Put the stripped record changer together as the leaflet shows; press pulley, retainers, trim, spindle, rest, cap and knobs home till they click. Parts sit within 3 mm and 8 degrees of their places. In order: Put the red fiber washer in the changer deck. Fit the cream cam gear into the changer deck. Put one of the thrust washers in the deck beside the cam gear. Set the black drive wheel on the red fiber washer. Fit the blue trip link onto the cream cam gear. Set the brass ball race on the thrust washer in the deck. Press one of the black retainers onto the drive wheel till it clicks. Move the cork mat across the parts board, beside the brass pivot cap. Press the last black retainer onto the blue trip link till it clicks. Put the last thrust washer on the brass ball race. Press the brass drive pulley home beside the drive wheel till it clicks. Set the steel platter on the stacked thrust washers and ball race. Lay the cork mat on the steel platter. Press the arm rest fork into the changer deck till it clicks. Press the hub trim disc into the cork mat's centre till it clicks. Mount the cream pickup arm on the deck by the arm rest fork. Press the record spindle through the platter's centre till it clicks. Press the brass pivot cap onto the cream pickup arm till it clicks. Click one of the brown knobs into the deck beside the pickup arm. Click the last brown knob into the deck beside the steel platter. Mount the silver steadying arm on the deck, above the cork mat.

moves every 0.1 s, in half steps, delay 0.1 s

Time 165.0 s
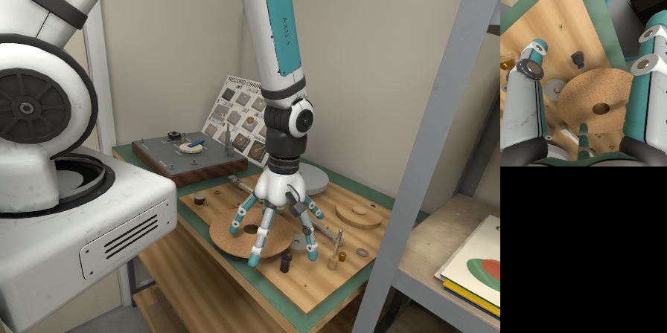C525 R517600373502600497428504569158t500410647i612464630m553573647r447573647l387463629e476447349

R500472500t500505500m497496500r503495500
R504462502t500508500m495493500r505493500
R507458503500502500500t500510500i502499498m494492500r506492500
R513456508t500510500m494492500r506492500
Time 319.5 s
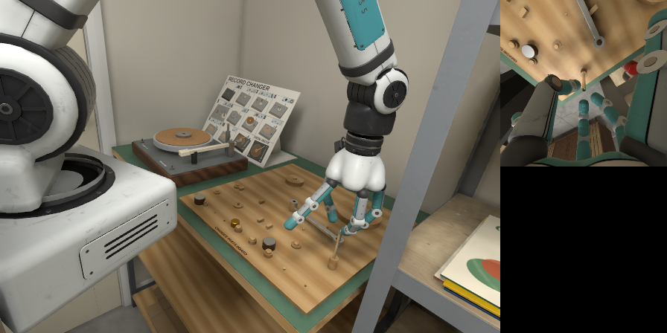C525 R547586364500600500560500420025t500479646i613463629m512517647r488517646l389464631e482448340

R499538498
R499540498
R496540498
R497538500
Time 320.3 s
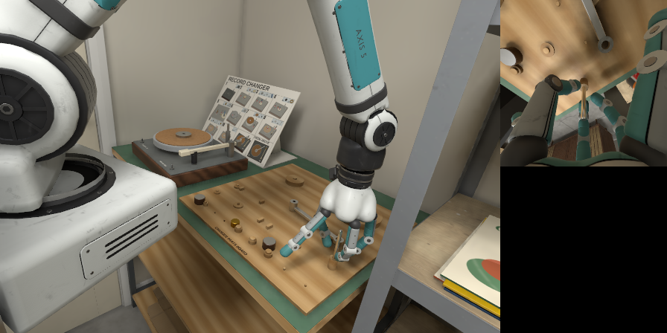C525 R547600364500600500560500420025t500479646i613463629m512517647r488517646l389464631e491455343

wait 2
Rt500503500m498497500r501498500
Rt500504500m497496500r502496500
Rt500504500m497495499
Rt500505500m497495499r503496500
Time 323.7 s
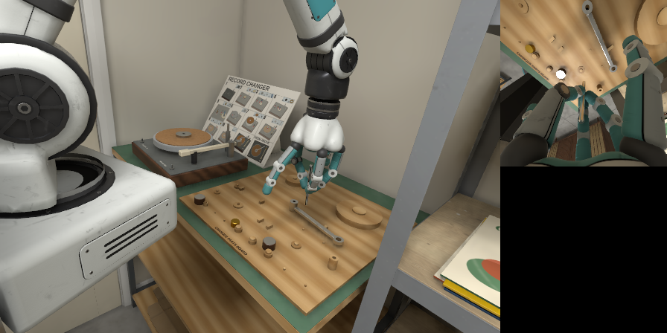C525 R529573387500600500560499420002t500491646i590471645m505507646r494507647l410471645e466442344

R432480587
R432484587
R432486587
R432488587
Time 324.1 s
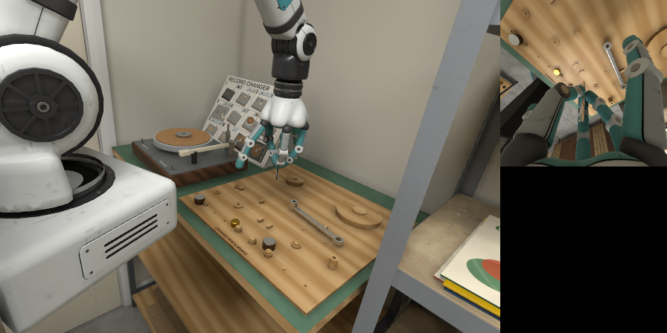C525 R514569406501600500560499420002t500491646i590471645m505507646r494507647l410471645e460442349

R432490587501502502500
R432492587
R432492587
R432492587
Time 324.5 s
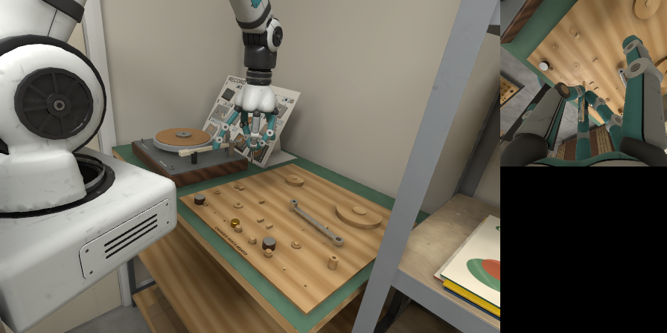C525 R499568425500600499560499420002t500491646i590471645m505507646r494507647l410471645e457444357

R434492586
R434494586
R432496587
R432498587
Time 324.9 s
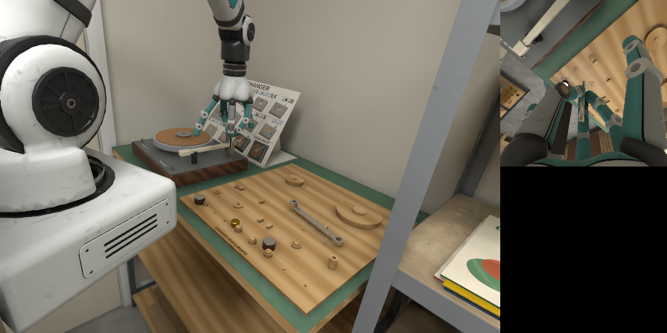C525 R484566444500600499559499420002t500491646i590471645m505507646r494507647l410471645e454448367

R434498586
R434496586
R434496586
R434500586
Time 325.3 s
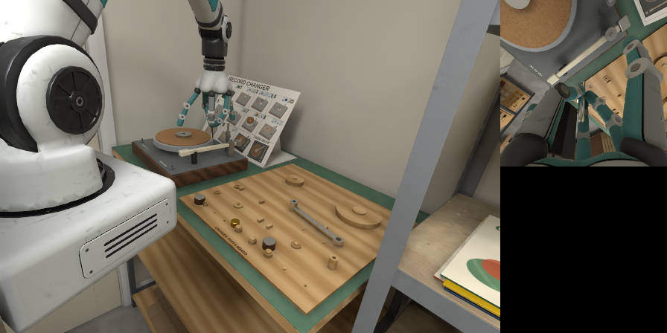C525 R470566464500600499560499420002t500491646i590471645m505507646r494507647l410471645e450455378

R434502586
R432502587
R432504587r506491493l501500500
R436512582
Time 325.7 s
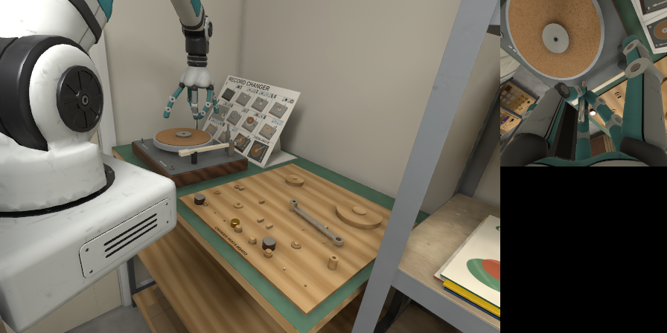C525 R455567483500600499560499420002t500491646i590471645m505507646r494507647l410471645e445466391

R443522575
R458528554
R479530525
R493524505
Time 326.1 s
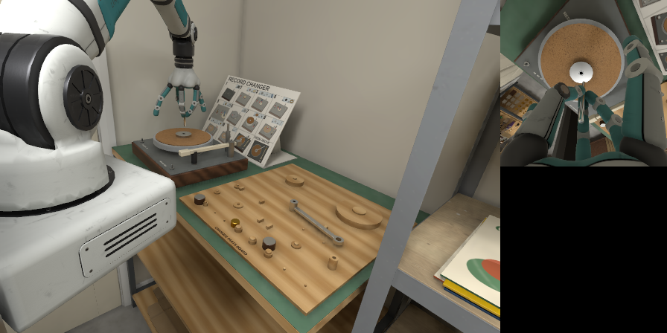C525 R443573498500600499560499420002t500491646i590471645m505507646r494507646l411471645e441479400

R500512497
R500504497
hold
hold
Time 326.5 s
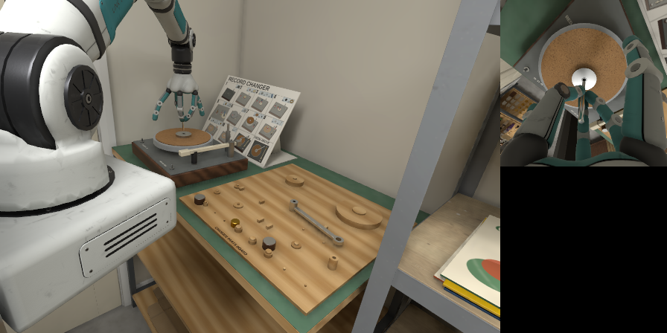C525 R443576498500600500560500420002t500491646i590471645m505507646r494507646l411471645e441479401

hold
R502498496
hold
R500500497
R500502497
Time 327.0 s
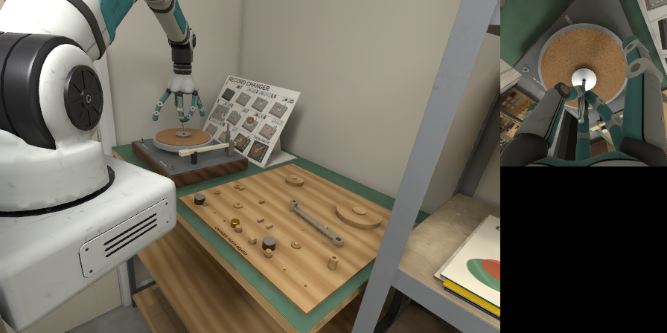C525 R443576498500600500560500420002t500491646i590471645m505507646r494507646l411471645e441479401

R500506497
R500508497
R500508497
R499506496
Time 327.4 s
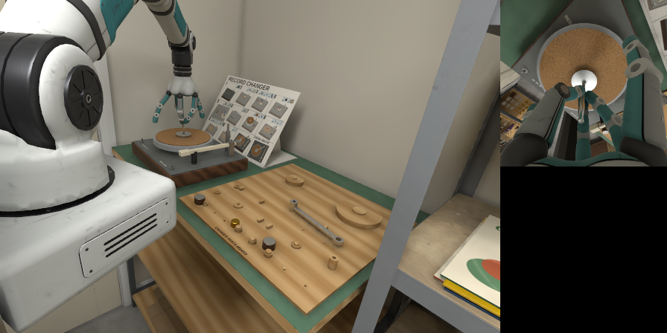C525 R443578498500600500560500420002t500491646i590471645m505507646r494507646l411471645e441480401

R501506494
R502508496
R502508496
R500508497
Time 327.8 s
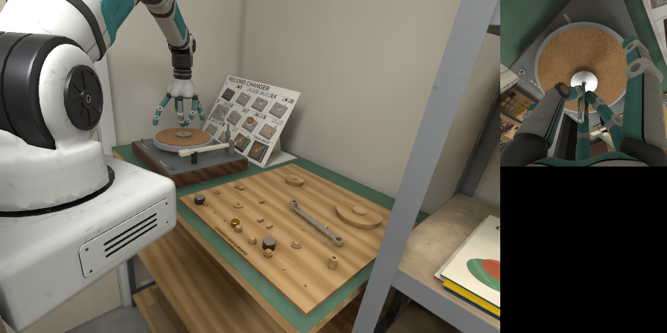C525 R443580498500600500560500420002t500491646i590471645m505507646r494507646l411471645e441481402

R502508496
R502508496
R502508496
R502508496
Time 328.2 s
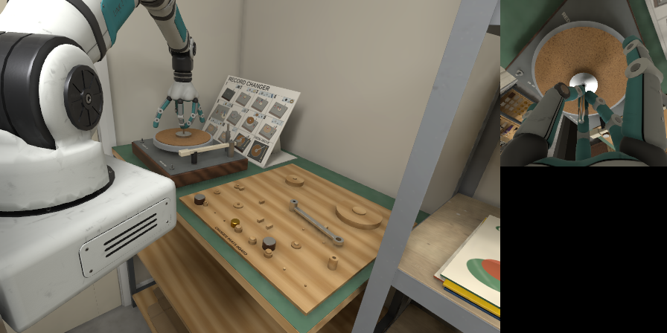C525 R444583497500600500560500420002t500491646i590471645m505507646r494507646l411471645e441482402

R502506496
R500506497
R500504497
hold
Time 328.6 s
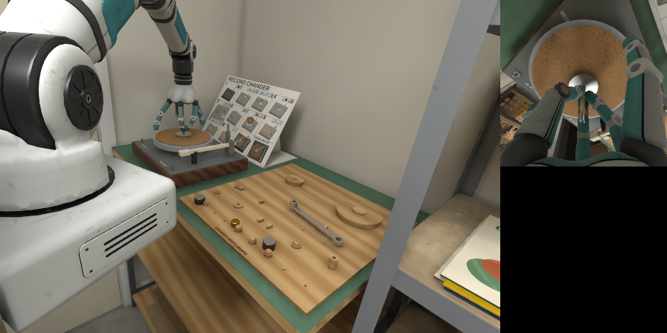C525 R444584497500600500560500420002t500491646i590471645m505506646r494507646l411471645e441483403

hold
Rt500517489i502499499m491488491r510486489l497499499
Rt500526480i503499498m485480483r515479481l496499499
Rt500528477i501500499m484479480r517477478l498499500
Rt500527478i499500500l501500501
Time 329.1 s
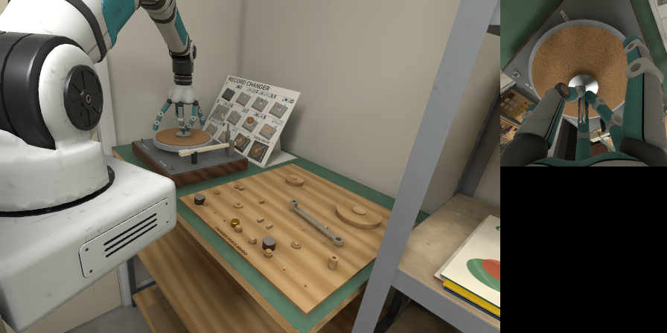C525 R444584497500600500560500420000t500492645i591470644m505506646r494507646l408470644e441483403

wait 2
Ri499500501
hold
R501498494
hold
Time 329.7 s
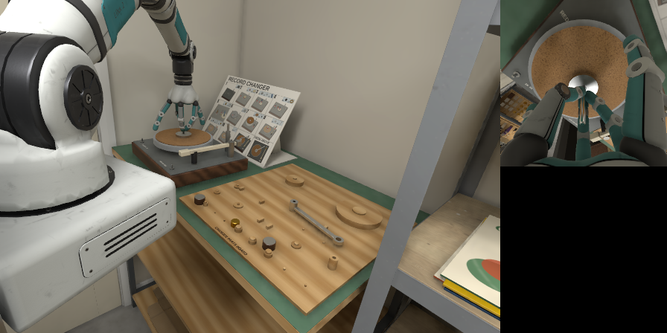C525 R444584497500600500560500420000t500493645i590471645m505506646r494507646l409470645e441482403

R502498496
hold
Rm484480481r517476477
hold
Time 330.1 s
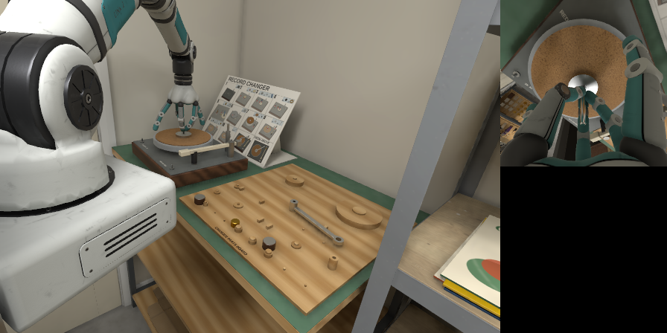C525 R444584497500600500560500420000t500493645i590471645m505506646r494507646l409470645e441482403

R502504496
R502510496
R499514496
R499518496
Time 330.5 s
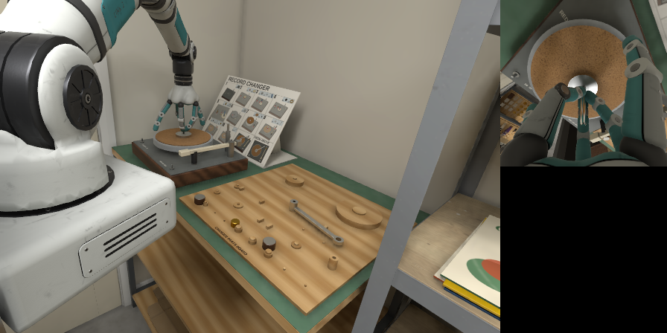C525 R444585497500600500560501420000t500493645i590471645m505506646r494507646l409470645e441483403

R501520494
R501518494
Rt500527478m484479480r517478480
hold
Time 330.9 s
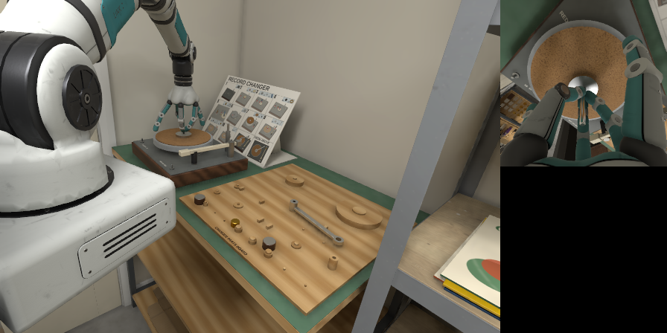C525 R444585498500600501560501420000t500493645i590471645m505506645r494507646l409470645e441483403

hold
R501508494t500515490m491488491r509488491
R501500494t500499500m500499500r500499500
R501500494m500501500r499500500
R501500494
R501500494t500500499m500501499r500501499
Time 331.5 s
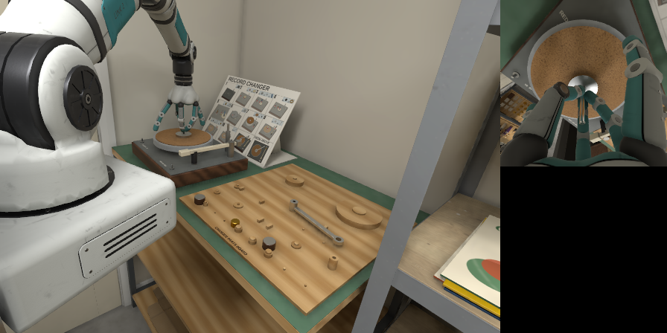C525 R444585497500600500560500420004t500490646i590471645m506507646r492508646l409470645e441483403

Rt500500499m500501499
Rt500496499i502500499m503504499r498504499l499500499
Rt500492500i512496493m506509500r496507500l488496493
Rt500490501i515495491m505508501r496506501l484495490
Rt500494501i514495491l485495490
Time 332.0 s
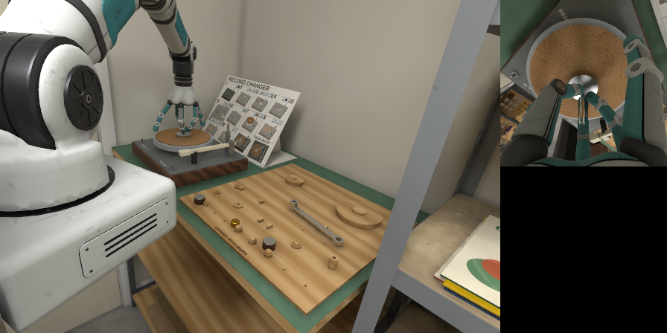C525 R444585497500600500560500420015t500484645i596469642m509512645r490512645l403468642e441483403

R500496497t500497501i512496491m502503501r498503501l490497492
R500488497t500496501i509497493m503505501r497505501l492498493
R500478497t500494501m504506501r496506501
R500470497i503499497r497505500l496499497
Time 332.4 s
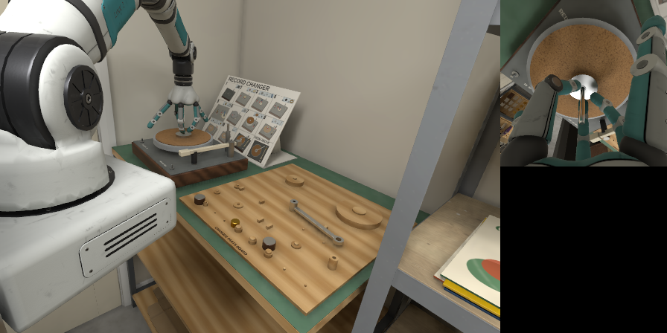C525 R444584497500600500560500420028t500478647i610464632m513517646r487517647l390464631e441482402

R500460497i503499497
R502438496
R503420490500498500500
R517430461500486500500
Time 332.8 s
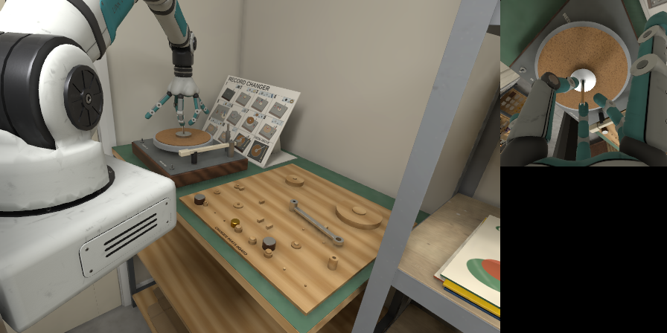C525 R444571497500600500560500420036t500474647i611464631m515521647r485521647l387464629e441476399

R531450434500472500500
R541470419500464500500
R541484417500464500500
R540492418499464498500
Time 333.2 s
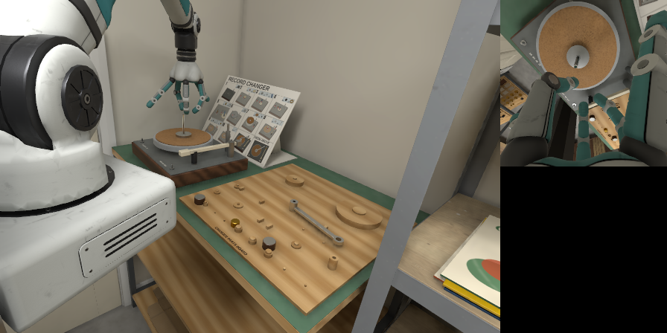C525 R452564482500600501577501436036t500474647i611464631m515521647r485521647l387464629e444462387

R540494418499464498500
R539498416498462501500
R539498416498464501500
R540500418500464500500
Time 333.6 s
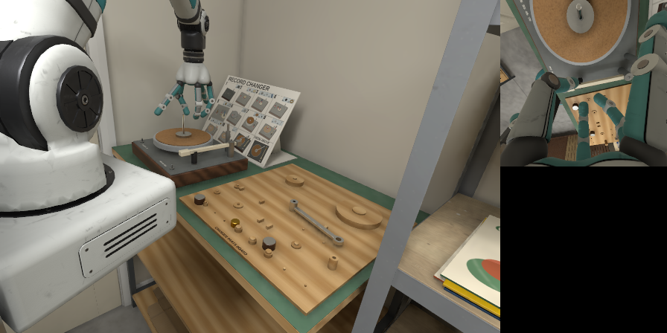C525 R459564466500600500590500457036t500474647i611464631m515521647r485521647l387464629e447452375

R540502418499464498500
R540504418499464498500
R540504418500464500500
R540506418498464501500
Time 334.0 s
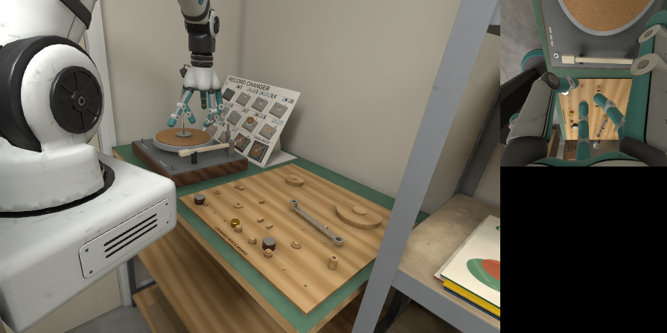C525 R468564450500600501598500482036t500474647i611464631m515521647r485521647l387464629e449445364

R540508418497464500500
R540512418499462498500
R540514418500462500500
R540516418500464500500
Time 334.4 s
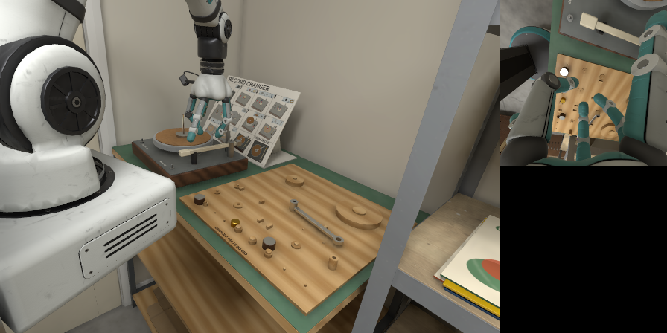C525 R476567432500600501599500510036t500474647i611464631m515521647r485521647l387464629e450442355

R540520418499464498500
R539528416499464498500
R539534416500464500500
R540542418500464500500
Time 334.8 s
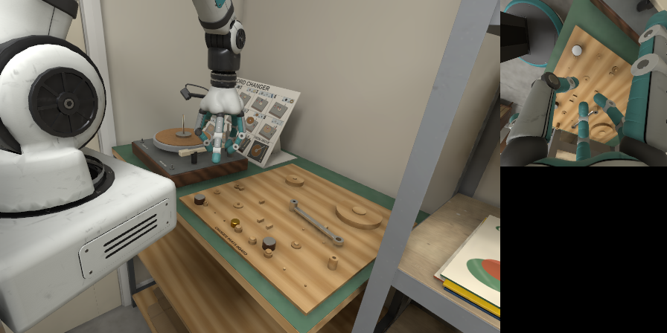C525 R485572415500600501593500536036t500474647i611464631m515521647r485521647l387464629e452440348

R539554421499464498500
R535568429499468498500
R529580438499472498500
R520586456499480498500
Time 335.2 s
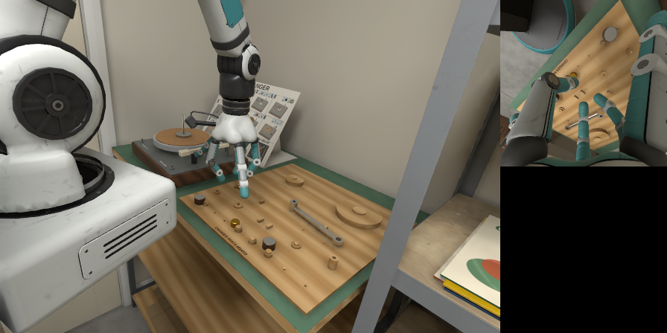C525 R493585400500600501581500558036t500474647i611464631m515521647r485521647l387464629e459442351

R511582475500490500500
R504562488500496500500
R501540494
R500520497
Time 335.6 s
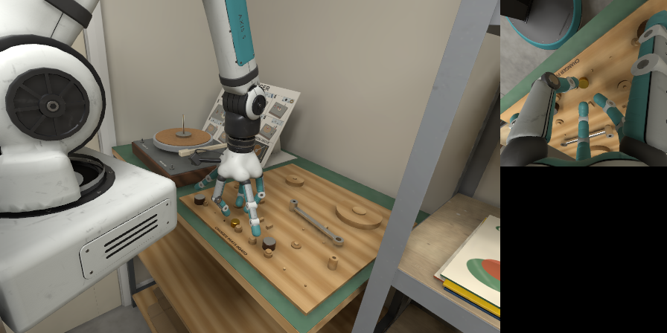C525 R495602395500600500577500564036t500474647i611464631m515521647r485521647l387464629e467448360

R500508497
hold
hold
hold
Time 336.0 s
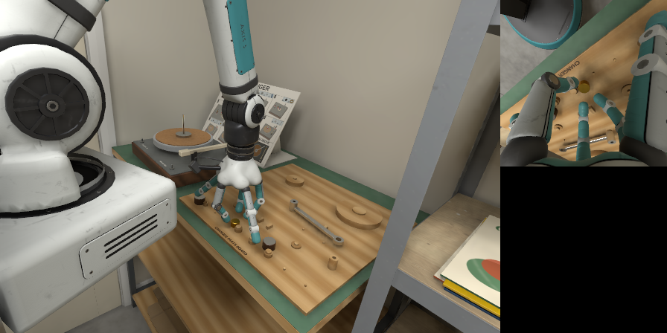C525 R495603395500600500577500564036t500474647i611464631m515521647r485521647l387464629e468448360

R499504498
R499512498
R499518498
R502520499
R502516499
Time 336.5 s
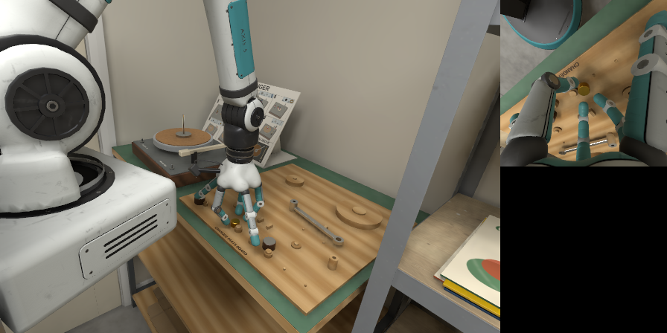C525 R495606395500600500577500564036t500474647i611464631m515521647r485521647l387464629e470451363

R500508497
hold
hold
hold
